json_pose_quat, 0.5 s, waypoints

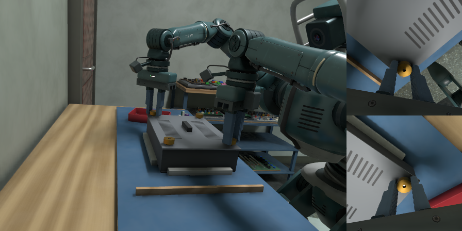R 530 -113 90, 0 -1 -100, 77 -64 0, 23. L 381 122 92, 0 0 -100, -84 -54 0, 23. Base. Camera 648 643 272, -22 -94 -24, -97 20 10
{"right": {"position": [0.530, -0.113, 0.090], "rotation": [0.003, 0.906, 0.423, -0.003], "gripper": 0.023}, "left": {"position": [0.381, 0.122, 0.092], "rotation": [0.000, 0.877, -0.480, 0.000], "gripper": 0.023}, "base": [0.000, 0.000, 0.000]}

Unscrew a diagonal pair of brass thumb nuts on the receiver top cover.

{"right": {"rotation": [0.000, 0.554, 0.833, -0.006], "gripper": 0.000}, "left": {"position": [0.382, 0.122, 0.092], "rotation": [-0.001, 0.999, 0.049, -0.003], "gripper": 0.000}, "base": [-0.001, 0.000, 0.000]}
